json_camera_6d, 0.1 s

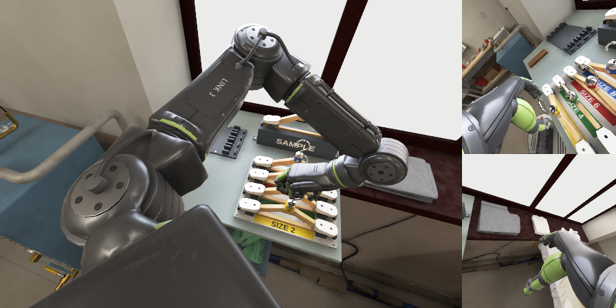R 516 51 286, 0 67 74, 81 -43 39, 96, tips 15 -12 123, 21 106 124, 4 106 125, -13 107 122, -28 104 102. L 174 100 536, 0 67 75, 91 31 -28, 54, tips 16 -12 124, 23 -81 125, 6 -81 125, -10 -40 63, -22 -40 55. Base. Head 54 48. Camera 648, 0 -67 -74
{"right": {"position": [0.516, 0.051, 0.286], "rotation": [-0.587, -0.599, 0.545, 0.810, -0.435, 0.394], "gripper": 0.096, "thumb": [0.015, -0.012, 0.123], "index": [0.021, 0.106, 0.124], "middle": [0.004, 0.106, 0.125], "ring": [-0.013, 0.107, 0.122], "little": [-0.028, 0.104, 0.102]}, "left": {"position": [0.174, 0.100, 0.536], "rotation": [0.415, -0.678, 0.606, 0.910, 0.309, -0.278], "gripper": 0.054, "thumb": [0.016, -0.012, 0.124], "index": [0.023, -0.081, 0.125], "middle": [0.006, -0.081, 0.125], "ring": [-0.010, -0.040, 0.063], "little": [-0.022, -0.040, 0.055]}, "base": [0.000, 0.000, 0.000], "head": [0.944, 0.834]}

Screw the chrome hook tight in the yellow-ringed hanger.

{"right": {"position": [0.516, 0.052, 0.285], "rotation": [-0.587, -0.598, 0.546, 0.810, -0.435, 0.393], "gripper": 0.096, "thumb": [0.015, -0.012, 0.123], "index": [0.021, 0.106, 0.124], "middle": [0.004, 0.106, 0.125], "ring": [-0.013, 0.107, 0.122], "little": [-0.028, 0.104, 0.102]}, "left": {"position": [0.169, 0.069, 0.510], "rotation": [0.243, -0.723, 0.647, 0.970, 0.182, -0.161], "gripper": 0.054, "thumb": [0.016, -0.011, 0.124], "index": [0.023, -0.082, 0.125], "middle": [0.006, -0.081, 0.125], "ring": [-0.010, -0.041, 0.065], "little": [-0.021, -0.040, 0.057]}, "base": [0.000, 0.000, 0.000], "head": [0.943, 0.833]}
